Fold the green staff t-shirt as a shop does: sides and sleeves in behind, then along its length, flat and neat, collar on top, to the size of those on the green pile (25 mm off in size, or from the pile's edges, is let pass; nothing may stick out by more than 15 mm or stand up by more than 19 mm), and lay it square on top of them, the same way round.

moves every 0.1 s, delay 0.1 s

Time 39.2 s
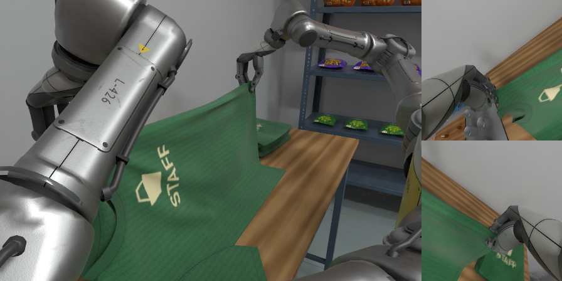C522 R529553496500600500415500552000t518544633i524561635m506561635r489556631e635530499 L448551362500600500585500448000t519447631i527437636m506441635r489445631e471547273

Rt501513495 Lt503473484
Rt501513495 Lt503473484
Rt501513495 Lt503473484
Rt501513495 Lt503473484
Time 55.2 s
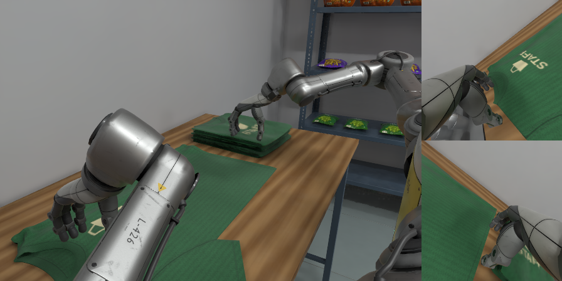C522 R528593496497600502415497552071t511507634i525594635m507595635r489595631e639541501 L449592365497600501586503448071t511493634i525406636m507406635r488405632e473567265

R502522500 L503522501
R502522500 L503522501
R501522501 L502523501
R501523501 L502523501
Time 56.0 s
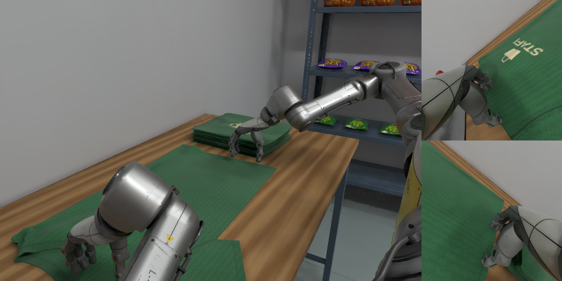C522 R529612497497600502415497552071t511507634i525594635m507595635r489595631e639549503 L450612367497600501586503448071t511493634i525406636m507406635r488405632e475579265

R501513499 L500513499
R501508499 L500509499
R501504499 L501504500
L501503500t500497500i500502500m500502500r500503500
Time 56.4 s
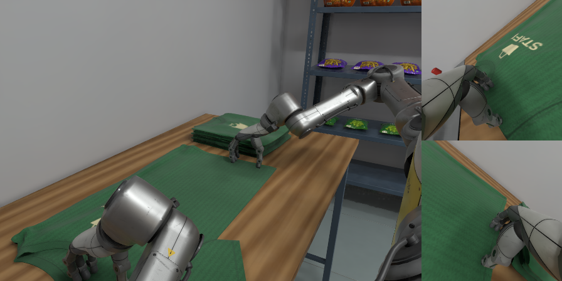C522 R529616497497600502414496552071t511507634i525594635m507595635r489595631e638551504 L450616367497600502586503448071t511493634i525406636m507406635r488405632e476583264

Lt500491500i500505500m500504500r500506500
Lt500487500i499507500m500505500
L500503500501500501500t500489500r500504500
Lt500493500i500503500m500503500r500504500
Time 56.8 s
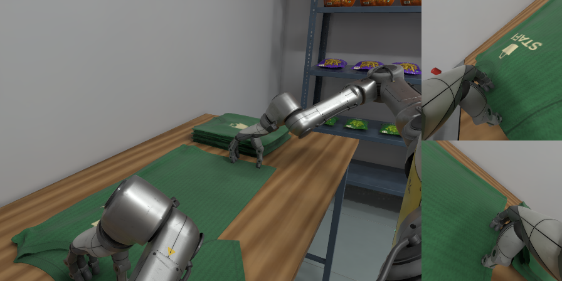C522 R529616497498600502414497552071t512508634i525594635m507595635r489595631e638551504 L450616367498600501586503448061t512488634i524411636m507410635r488410632e475583264

Li500502500m500503500r500506500
Lm500503500
Lt500497500r500504500
hold
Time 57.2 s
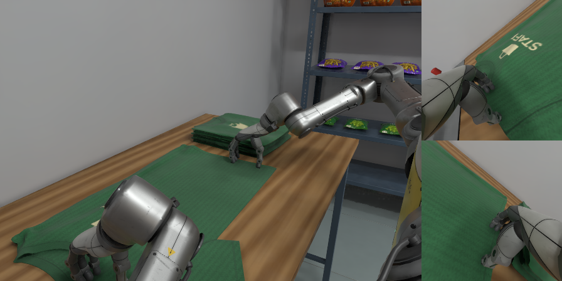C522 R529616497498600502414497552071t512508634i525594635m507595635r489595631e638551504 L450616367498600501586503448058t512488634i524414636m507413635r488417632e475583264

Rt500501500i500498500m500499500r500499500 Lm500501500
R500503500t500505500i500497500r500496500 L499503500t500498500i501499500m500499500r500498500
R498503500t501512500i500493500m500497500r500494500 L498503501t500499500i501498500m500498500r500495500
R497503501t501519499i499491500m500494500r500495500 L498503501t500501500i500496500m500496500r500492500
R497503502t501520499i499491500r500496500 L497503501t500498500i500498500m500498500r500495500
R498504502t501518498i500492499m500493499r500495500 L497503501
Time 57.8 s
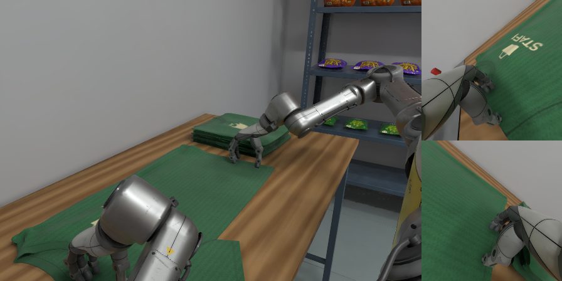C522 R528616497498600501414498552060t512513634i525587635m507591635r489590631e637552504 L450616367498600502586503448062t512490634i525412636m507412635r488413632e475583265

R498503502t500511498i500494499m500494499r500494500 L497503501t500494500i500502500m500502500r500502500
R498503502t499503500i500498500m500496500r500496500 L498503501t501488499i500506499m500503499r500506500
R497502502t498495501i500502501r500499500 L498503501t501481498i499509499m500505499
R498502501t498490502i501505501m500501501r500502500 L498503501t501480498i499509499m500506499r500505500
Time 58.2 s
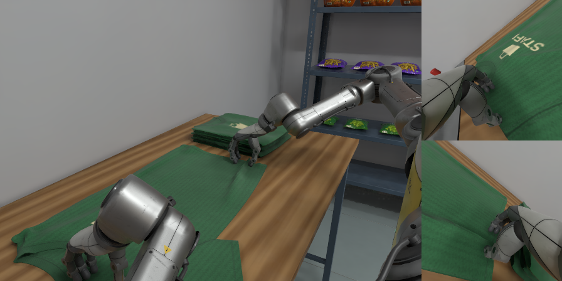C522 R527616498497600502414497552038t515528632i524579635m507584634r489583631e636552504 L449616368498600502586503448060t512490634i525413635m507413635r488413632e475583266

R498503501i501503500m500500501r500501500 L497503501t501483498i500508499m500507500r500505500
R499503501t499492501 L498502501t500489499i500507499m500507500r500507500
R499503501t499495501i500498500m500499500r500498500 L498502501t499496500i500505500m500505500r500507500
R499503501t499497501m500498500r500497500 L499501501t499501501m500504501r500507500
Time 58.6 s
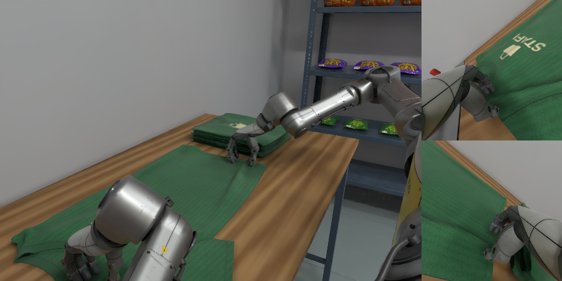C522 R526616498497600502415497552045t514523634i525583635m507584636r489585631e636552504 L448617368497600502586503448030t516469632i524424634m507421634r488421632e475584266

R499504502t500499501i500499500r500499500 L499501501t499502501
R499504502r500496500 L499502501t499503501i500499500m500501500r500501500
Rt500507499i500496499m500498499r500494500 L498502501t499505501i501497501m500499500r500497500
R499504502t501514497i499493499m500497499 L498502501t499506501i501496501m500498500r500495500
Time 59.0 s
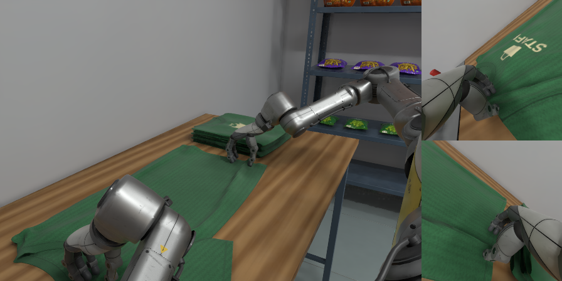C522 R525616499497600502415497552046t514520634i525581635m507582635r489582631e635553505 L447616369497600502586504448028t515470633i524427634m506425635r489427632e475584266

R499504502t501519496i499491499m500496499 Lt499504502i501499501m500500501r500498500
R499503501t501515497i499493499m500496499r500498500 L499502500t499503501
R499502501t500510498i500494499m500496499r500497500 L499503500t500499500i500502500m500501500r500503500
Rt499506499i500495499m500496500r500496500 L499503500t501491498i499506499m500503499r500506500
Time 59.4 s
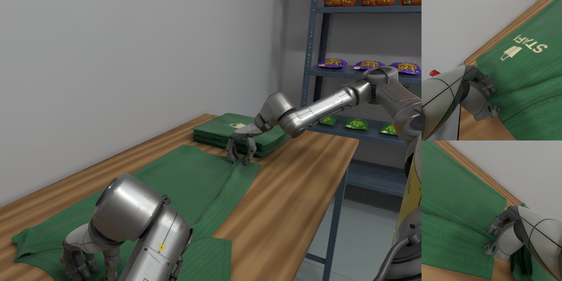C522 R524617500497600502415497552023t516536631i524573634m507578634r489576631e634553505 L446616369497600502585503448032t515473634i525424636m506424636r488424632e474584267

R499501500t499505499i500495499m500496500r500496500 L498503500t501485497i499509498m500504499
R499501500t499504500i500495500r500497500 Lt501484497i499508498m500504499
Rt499504500m500497501r500497500 L499502500t500489497i499506498m500504499r500503500
R500501500t499504500i500496500m500497501r500497500 L500501500t500493498i500505499m500503499r500503500
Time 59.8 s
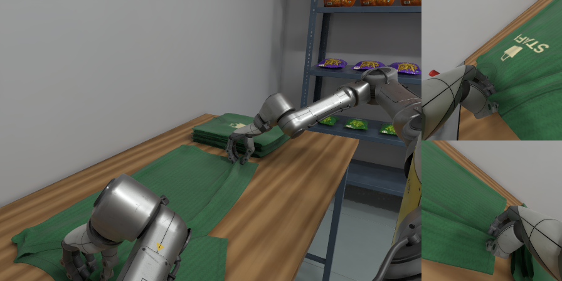C522 R524617500497600502415496552012t517542630i524568633m507572633r489571631e634553505 L445617370497600502586504448014t517461631i524432634m507428634r489429632e474584267

R500501501t499505499i500495499m500496500r500497500 L500500500t499495499m500503500r500503500
Rt499505499i499494499m500496500r500496500 L500500500t499496499r500502500
R500501500t499505498m500497500 L500500500t499496499i500504499m500503500r500502500
R500501500t499506498i499495499m500497500r500497500 Lt499495499m500503500r500503500
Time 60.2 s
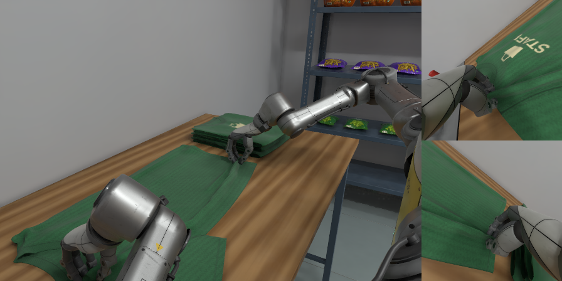C522 R523617500497600502415496552007t518544631i524565634m507568634r489567631e634553505 L445617370497600502585504448006t518456631i524436633m507431634r489433632e474584268

Rt500506498i500494499m500497500r500497500 L500501500t499495499
Rt499506498 Lt499495499i499504500m500503500
Rt500507498 Lt499494498i499505499r500502500
Rt500507498i499494498m500497499r500498500 L500501499t500494498m500503499
R500502500t500507498 Lt500493498i500505499m500504500r500502500
Rt500508497 L500501500t500493498
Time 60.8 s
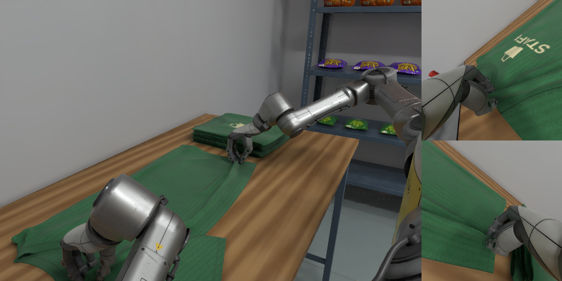C522 R523617500497600502415496552004t518544631i524563634m507565634r489563632e633554505 L445617370497600502585504448004t518456631i524437634m507434634r489437632e474584268

Rt500508497i500494498 Lt500492497m500503499
Rt500508497 Lt500491497i499506498m500504499r500502500
Rt500508497 L500501499t500491497
Rt500508497 Lt500491497
R500502500t500508497 Lt500491497
Rt500508497 Lt500491497i499507498
Rt500508497 Lt500491497
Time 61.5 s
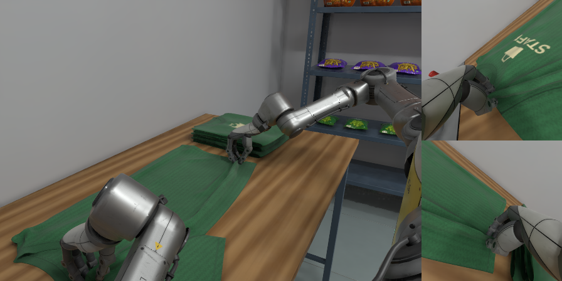C522 R523617501497600502415496552003t518544631i525563634m507565634r489562632e633554505 L445617370497600502585504448003t518456632i524438634m507436635r489439632e474584268

R500501500t500508498 L499501500t500491497
Rt500508498 Lt500490497m499504499r500501499
Rt500508497r500499500 Lt500490497
R500502500t500509497i499493499m500497500 Lt500490496r500501500
Rt500509497 Lt500489496i499508498m500504499r500501500
Rt500509497r500499500 Lt500489496
Rt500511497i499493498m499496499r500498500 Lt500489496
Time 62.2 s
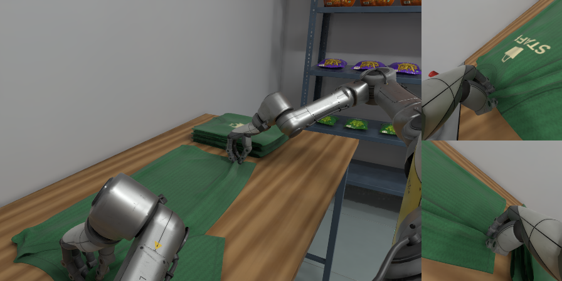C522 R522616501497600502415496552003t518544632i525562635m507564634r489562632e633554505 L444616370497600502585504448003t518456632i524438635m506437635r489440631e474584268

Rt500511496 Lt501488496m500504498r500501500
Rt501511496i499493497r500498500 L500502499t501488496
Rt501512495i499492497m500495498 Lt501488496r500501500
Rt501512496 Lt501488495
Rt501512496 Lt501488495r500501500
R501502500t501512496 Lt501488496m500504499
R500500500t501512496 L500499500t501488496
R500497500t501512496 L499496500499500499500t501488496
R499493501499500499500t501512496r500499500e497494500 L498492500t501488495i499509497m500505498r500501500
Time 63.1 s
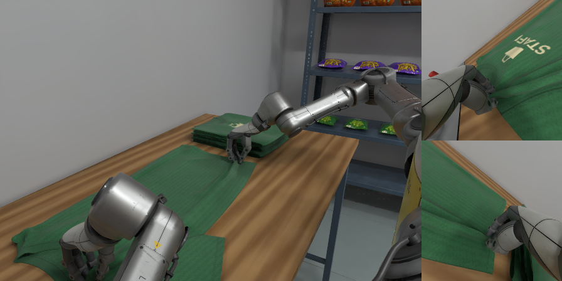C522 R522616501497600502415496552003t518544633i525562635m506563635r489559632e633554505 L444616371497600502585504448002t518456633i524438635m507437635r489441632e474584268

R498488502t501512495e494491499 L497488501499500499500t501488495
R496484502500500499500t501512495 L496484502t501488495
R495483503500500499500t501512495 L495483503t501487496
R494483504t501512495 L494483503500500499500t501487496
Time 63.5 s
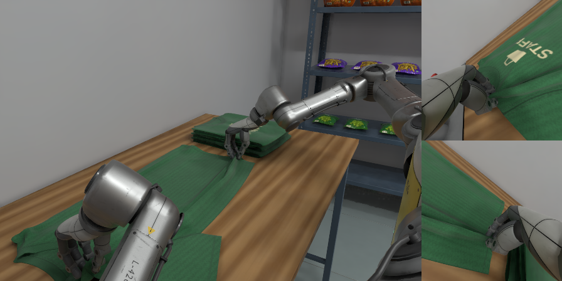C522 R521612502498600501414498552002t518544633i525562635m506563635r489559632e632551505 L442611372498600501585502448002t517457633i524439635m507438635r489442632e472582270

R494483504t501512495 L493484503t501487496
R493483504500500499500t501512496 L493484504t501487495r500501500
R492483505t501512496 L492484505t501487495m499505498
R491485505t501512496 L491485505499500500500t501487495
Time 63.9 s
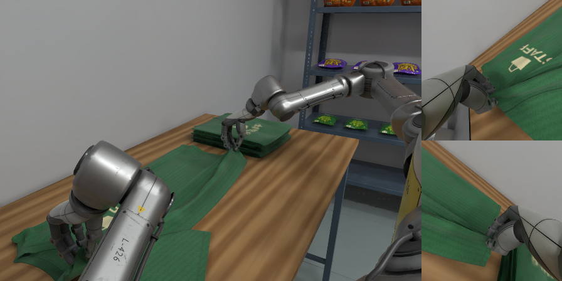C522 R518605504499600501414499552002t518544633i525562635m506563635r489559632e629548505 L439605373499600501585501448002t518456633i524438635m507438635r489442632e471578273

R490485506t501512495 L490485506t501487495
R490486507500500500500t501512495 L489486506t501487495e495490510
R489486507t501512495 L489486506t501487495e495490511
R489488507500500500500t501512495 L489487506t501487495e496496510
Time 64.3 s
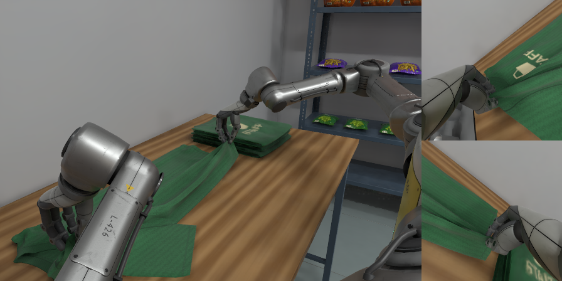C522 R513599507500600500414500552002t518544633i525562635m506563635r489559632e625547505 L435599376500600500585500448002t518456633i524438635m506438635r489443632e469575277

R490489507t501512495 L490490505t501487495e496497511
R492491505t501512496 L492492504t501487495e497499509
R495494503t501512496 L495495503t501487495e498500506
Rt501512496 L497496502t501487495
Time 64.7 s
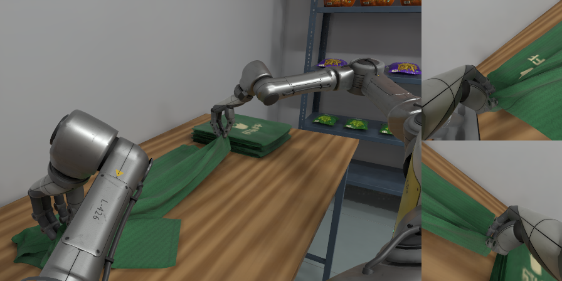C522 R509596509500600500414500552002t518544633i525562635m506563635r489559632e621546505 L431596378500600500585500448002t518456633i524438635m506438635r489443632e467573280

Rt501512495 Lt501487495
Rt501512495r500499499 L501499499t501487495
Rt501512495 Lt501487495
Rt501512495 Lt501487495
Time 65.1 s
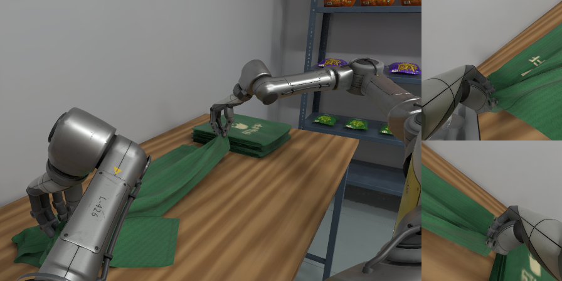C522 R509595510500600500414500552002t518544633i525562635m506563635r489558631e621546505 L430595379499600500585500448002t518456633i524438635m506438635r489443632e467572281

Rt501512495 Lt501487495
Rt501512495 Lt501487495
Rt501512496 Lt501487495
Rt501512496 Lt501487495
Rt501512496 Lt501487495
R500498500t501512495 L500498499t501487495
R499497501t501512495 L499497500t501487495
R497495502t501512495 L497494502t501487495
R495492503t501512495 L495492503t501487495
R493489504t501512495 L492489504t501487495
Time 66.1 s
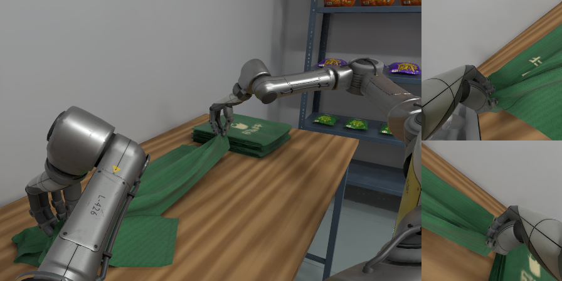C522 R508594510500600500414500552002t518544633i525562635m506563635r489558631e620546505 L429594379499600500585500448002t518456633i524438635m506438635r489443632e467572282

R491487505t501512495 L490487505t501487495
R490486507t501512496 L489485505t501487495
R490485508t501512496 L489486506t501487495
R489485507t501512496 L489485506t501487495
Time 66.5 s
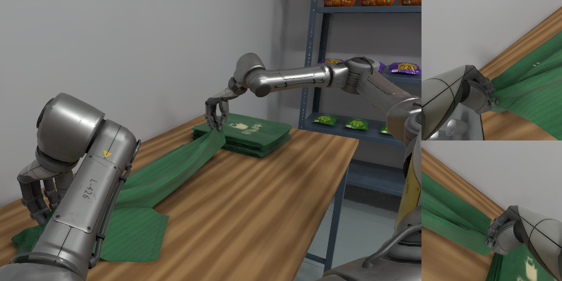C522 R504590513500600500414500552002t518544633i525562635m506563635r489558631e616545505 L425590381500600500585500448002t518456633i524438635m506438635r489443632e465569286

R489485507t501512495 L489486506t501487495
R489485507t501512495 L489485506t501487495
R489485507t501512495 L489486506t501487495
R489486507t501512495 L488485506t501487495
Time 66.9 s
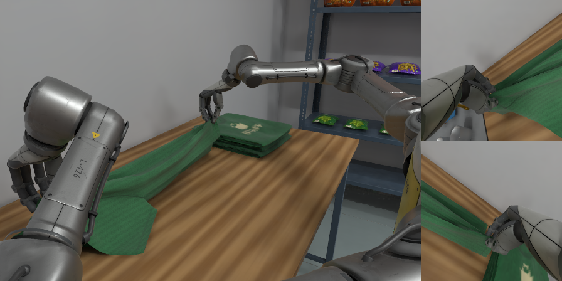C522 R499584516500600500414500552002t518544633i525562635m506563635r489558631e611544504 L420584384500600500585500448002t518456633i524438635m506438635r489443632e464567291

R489486507t501512495 L488486506t501487495
R489486507t501512495 L489486506t501487495
R489486506t501512496 L489487506t501487495
R489486506t501512496 L488486506t501487495
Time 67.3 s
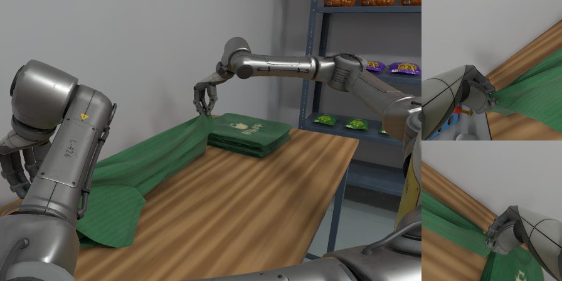C522 R494579519500600500414500552002t518544633i525562635m506563635r489558631e605542503 L415578387500600500585500448002t518456633i524438635m506438635r489443632e463564296

R488486507t501512496e482494495 L489486507t501487495
R488486507t501512495 L489486507t501487495
R489486507t501512495 L488486507t501487495
R489486507t501512495 L488486507t501487495
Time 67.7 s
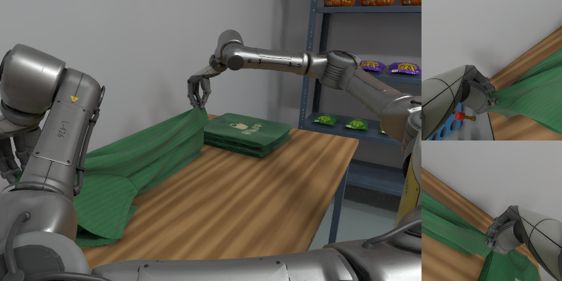C522 R489573523500600500414500552002t518544633i525562635m506563635r489558631e599540501 L410573391500600500585500448002t518456633i524438635m506438635r489443632e462560302

R488486507t501512495 L488486507t501487495
R488486506t501512495 L489487506t501487495
R488486506t501512495 L489487506t501487495
R489486507t501512496 L488487506t501487495
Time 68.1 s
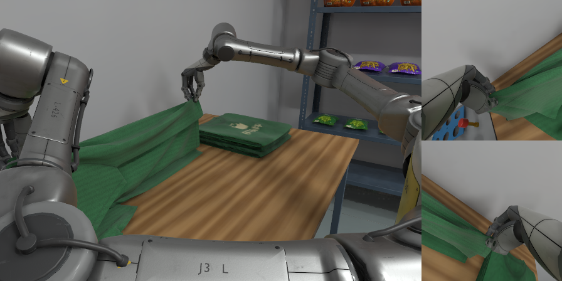C522 R484568526500600500414500552002t518544633i525562635m506563635r489558631e592538499 L404568394500600500585500448002t518456633i524438635m506438635r489443632e462556309

R490489506t501512496 L490488507t501487495
R491490505t501512495 L491490505t501487495
R493492504t501512495 L494492504t501487495
R496494502t501512495 L496494502t501487495
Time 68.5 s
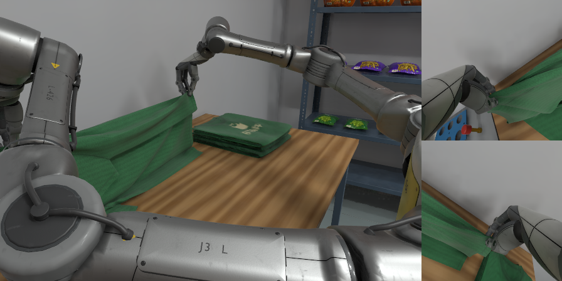C522 R479564529500600500414500552002t518544633i525562635m506563635r489558631e585537496 L399563397500600500585500448002t518456633i524438635m506438635r489443632e463553315

Rt501512495 Lt501487495
Rt501512495 Lt501487495
R501498499t501512496 L501499499t501487495
Rt501512496 Lt501487495
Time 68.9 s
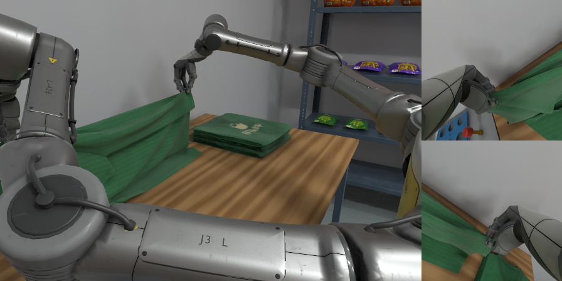C522 R478562530500600500414500552002t518544633i525562635m506563635r489558631e583536495 L398562398500600500585500448002t518456633i524438635m506438635r489443632e463552317

R501499499t501512496 Lt501487495
Rt501512495 Lt501487495
Rt501512495 Lt501487495
Rt501512495 Lt501487495
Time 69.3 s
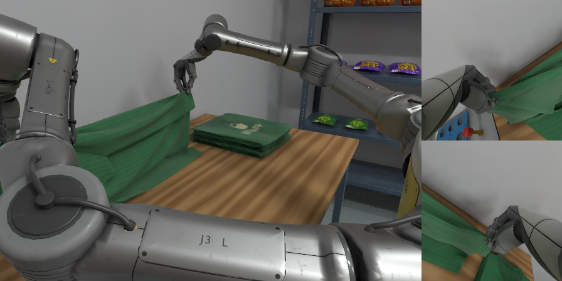C522 R478562530500600500414500552002t518544633i525562635m506563635r489558631e583536495 L398562398499600500585500448002t518456633i524438635m506438635r489443632e463552317

Rt501512495 Lt501487495
Rt501512495 Lt501487495
Rt501512495 Lt501487495
Rt501512496 Lt501487495
Rt501512496 Lt501487495
Rt501512496 Lt501487495
Rt501512495 Lt501487495
Rt501512495 Lt501487495
Rt501512495 Lt501487495
Rt501512495 Lt501487495
Rt501512495 Lt501487495
Rt501512495 Lt501487495
R499498500t501512496 L499498500t501487495
R497497501t501512496 L496496501t501487495
